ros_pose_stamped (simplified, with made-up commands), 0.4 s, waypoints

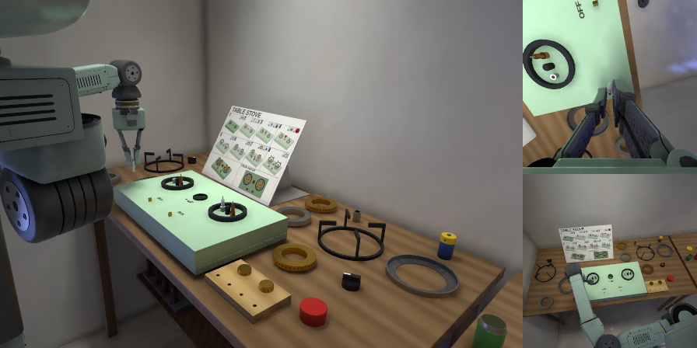R 595 401 156, 0 0 -100, -89 45 0, 8. Base. Camera 31 -504 445, 76 57 -31, 61 -79 3
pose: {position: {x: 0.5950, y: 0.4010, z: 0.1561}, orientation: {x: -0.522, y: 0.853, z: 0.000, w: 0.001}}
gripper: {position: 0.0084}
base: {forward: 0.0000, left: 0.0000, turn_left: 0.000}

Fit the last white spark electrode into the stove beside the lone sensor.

pose: {position: {x: 0.5954, y: 0.4010, z: 0.1558}, orientation: {x: -0.522, y: 0.853, z: 0.001, w: 0.000}}
gripper: {position: 0.0073}
base: {forward: 0.0863, left: -0.0447, turn_left: 0.000}
